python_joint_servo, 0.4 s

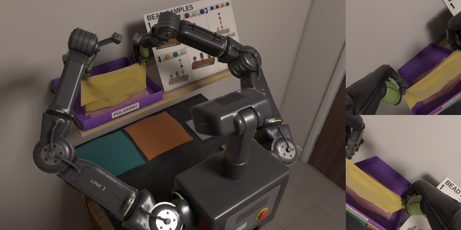R joints 126 14 -81 70 85 -91 53, 533 -15 497, 9 5 -100, 99 8 9, 0, tips 14 55 118, 20 60 126, 3 61 124, -12 55 121, -27 57 109. L joints 124 35 -74 75 -96 95 -142, 536 187 516, 9 -4 -99, -99 7 -10, 0, tips 11 -44 120, 22 -47 125, 5 -59 123, -13 -47 121, -27 -49 109. Torso joints 397. Base. Camera -354 470 1119, 62 -44 -65, -57 -82 2
right.servo_j([2.197, 0.247, -1.405, 1.224, 1.476, -1.592, 0.932])
right.gripper.move(0.000)
right.move_thumb(0.014, 0.055, 0.118)
right.move_index(0.020, 0.060, 0.126)
right.move_middle(0.003, 0.061, 0.124)
right.move_ring(-0.012, 0.055, 0.121)
right.move_little(-0.027, 0.057, 0.109)
left.servo_j([2.160, 0.605, -1.300, 1.316, -1.680, 1.666, -2.485])
left.gripper.move(0.000)
left.move_thumb(0.011, -0.044, 0.120)
left.move_index(0.022, -0.047, 0.125)
left.move_middle(0.005, -0.059, 0.123)
left.move_ring(-0.013, -0.047, 0.121)
left.move_little(-0.027, -0.049, 0.109)
torso.move(0.397)
base.move(0.000, 0.000, 0.000)

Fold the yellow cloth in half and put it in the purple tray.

right.servo_j([2.199, 0.259, -1.393, 1.254, 1.497, -1.622, 0.951])
right.move_thumb(0.019, 0.076, 0.104)
right.move_index(0.020, 0.035, 0.115)
right.move_middle(0.004, 0.052, 0.120)
left.servo_j([2.165, 0.619, -1.293, 1.344, -1.656, 1.697, -2.467])
left.move_thumb(0.020, -0.070, 0.105)
left.move_index(0.018, -0.025, 0.112)
left.move_middle(0.004, -0.053, 0.121)
